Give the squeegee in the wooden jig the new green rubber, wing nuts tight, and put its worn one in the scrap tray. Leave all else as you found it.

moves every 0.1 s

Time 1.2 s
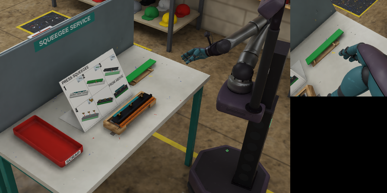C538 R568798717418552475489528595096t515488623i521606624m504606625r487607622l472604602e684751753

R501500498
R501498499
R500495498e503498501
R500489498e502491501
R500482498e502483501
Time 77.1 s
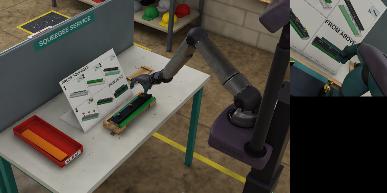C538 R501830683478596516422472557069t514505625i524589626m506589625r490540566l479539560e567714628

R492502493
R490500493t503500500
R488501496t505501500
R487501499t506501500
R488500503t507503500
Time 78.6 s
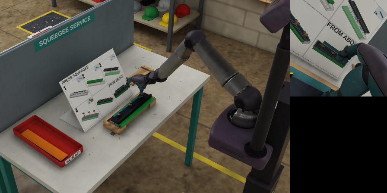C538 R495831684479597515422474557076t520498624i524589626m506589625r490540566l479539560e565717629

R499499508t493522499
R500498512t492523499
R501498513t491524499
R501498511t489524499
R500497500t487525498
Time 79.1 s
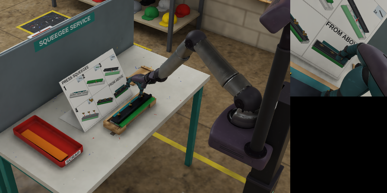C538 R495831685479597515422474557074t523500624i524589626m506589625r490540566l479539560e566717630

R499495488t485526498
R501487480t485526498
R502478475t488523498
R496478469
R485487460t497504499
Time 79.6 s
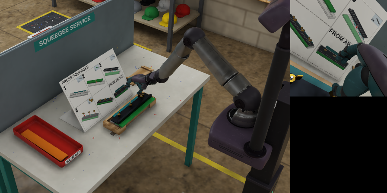C538 R495826677477596516423472557050t507524622i524589626m506589625r490540566l479539560e563710623

R477500456t506485502
R476508460t508481502
R484514473t507484501
R492517486
R496515493
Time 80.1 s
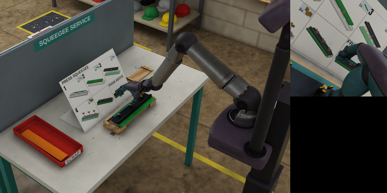C538 R487829663478596516422473557068t515506624i524589626m506589625r490540566l479539560e552711611

R496509495
R493503494
R491500495
R490500497
R490500500
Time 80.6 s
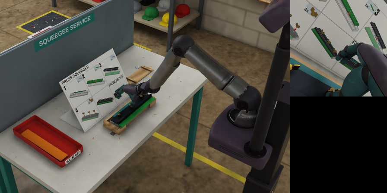C538 R484831661478596516422473557071t513503624i524589626m506589625r490540566l479539560e550713609

R490500503
R490500505t504503501
R492500508t504504501
R495500510t503506501
R499500512t502508501
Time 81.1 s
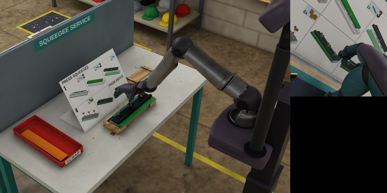C538 R480831663478596516422473557074t517500624i524589626m506589625r490540566l479539560e549715610

R502500512t500509501
R505500512
R507499511t496508500
R506492507t494506500
R504483503t493504500
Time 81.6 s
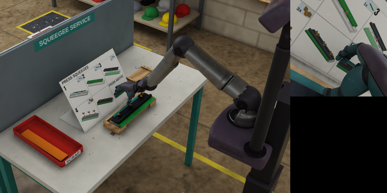C538 R481830667478596516422473557066t520508625i524589626m506589625r490540566l479539560e551715613

R511484494t492501500
R521493486t493498499
R522506485t498496500
R513516490t502495500
R503515495
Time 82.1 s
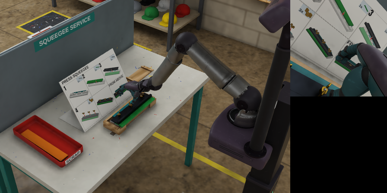C538 R487828663477596516422472557068t513506625i524589626m506589625r490540566l479539560e553711611

R496510495
R493503494
R490501493t502500500
R488501496t504500500
R488501499t505501500
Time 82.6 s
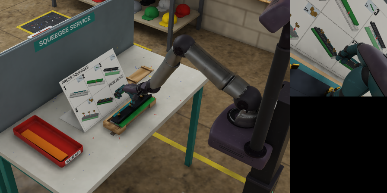C538 R484831661478596516422473556072t511502624i524589626m506589625r490540566l479539560e550713610

R489500503t506503500
R490499506t506505500
R492500510t506506501
R495499514t504507501
R499499515t502508501
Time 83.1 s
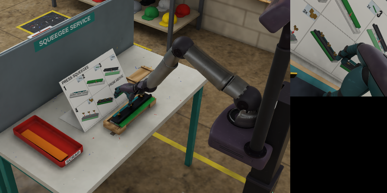C538 R480831663478596516422473556076t519498624i524589626m506589625r490540566l479539560e550715611

R502499515t499511501
R502500513t495513501
Rt492515501
Rt491517501
Rt489518501
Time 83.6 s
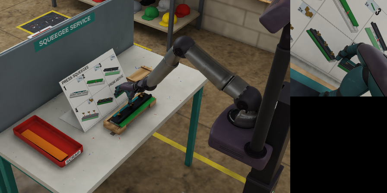C538 R480831666478596515422474557077t525496624i524589626m506589625r490540566l479539560e551716613

Rt488520500
Rt486521500
R501499506t485522500
R500498499t483522499
R500496488t482524499
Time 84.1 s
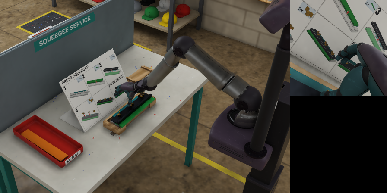C538 R480831665478597515422474557075t524499624i524589626m506589625r490540566l479539560e551716613

R502489480t482524498
R504479475t485522498
R497478469
R486486461t496507499
R478499456t507487502
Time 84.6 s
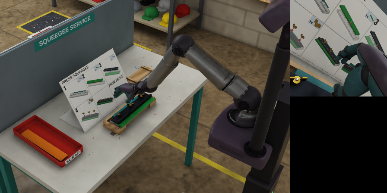C538 R480825656477596516423472557051t504523622i524589626m506589625r490540566l479539560e548709602

R477507459t510483502
R483514471t509485501
R491517485
R495515494
R496509496
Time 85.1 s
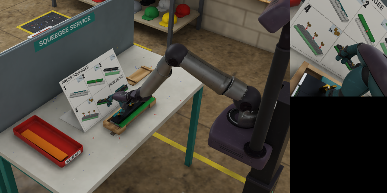C538 R472830642478596516422473557069t514505624i524589626m506589625r490540566l479539560e541713591

R493503494
R492501494
R491500497
R490500501
R490500504t503502501
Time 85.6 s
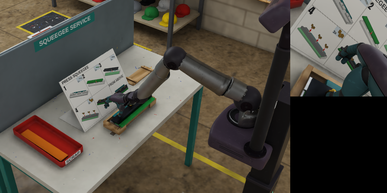C538 R468831641478596516422473557072t512502624i524589626m506589625r490540566l479539560e540715589

R490500506
R493500508t504505501
R496500511t503507501
R499500512t502508501
R502499513t501508501
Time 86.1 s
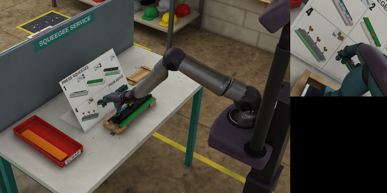C538 R465831643478596516422473557073t517501624i524589626m506589625r490540566l479539560e539717591

R505499512t499508500
R508499511t497508500
R507493508t495507500
R504484504t493505500
R509483496t492502500
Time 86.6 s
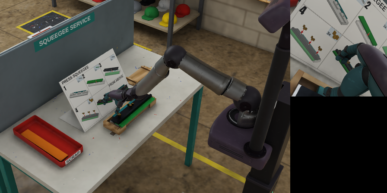C538 R466830646478596516422472557065t520509625i524589626m506589625r490540566l479539560e541716593

R520491487t492499499
R522505485t496496499
R515515490t501495500
R504516495
R497511495t502497500
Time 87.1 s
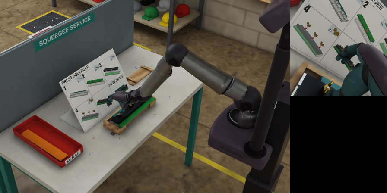C538 R472830642478596516422472557069t513505624i524589626m506589625r490540566l479539560e541713592

R493503494t502499500
R491501493
R489500496t505500501
R488500499
R489500503t506502501
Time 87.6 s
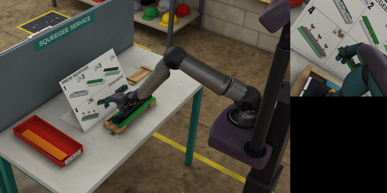C538 R468831641478596516422473556074t512500624i524589626m506589625r490540566l479539560e540715589

R490500506t506505500
R493500510
R495499514t503507500
R499499516t501509501
R501499516
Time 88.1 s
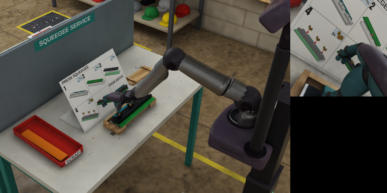C538 R465831644478596516422473557076t521498624i524589626m506589625r490540566l479539560e539717592

R503499513t496512501
Rt493514501
R502498499t491516501
R501497487t489517501
R509488482t488518500
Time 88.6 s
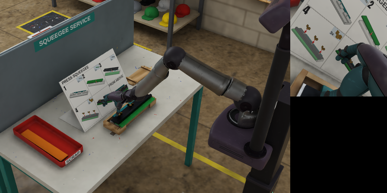C538 R466831644478596515422473557073t521501624i524589626m506589625r490540566l479539560e540717592

R520477484502500502500t489516499e509471483
R537472492502500503500t492511499e517464493
R550476499503500504500t498499500
R557482504503499504500t503491501
R560485506503499505500t504489501
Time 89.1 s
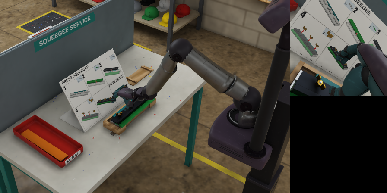C538 R480821641474595519424468556062t512512624i524589626m506589625r490540566l479539560e546704589

R560485507503500505500t503492500
R561485507503500505500
R560485507504500505500
R561486507504500505500
R561486507504500505500
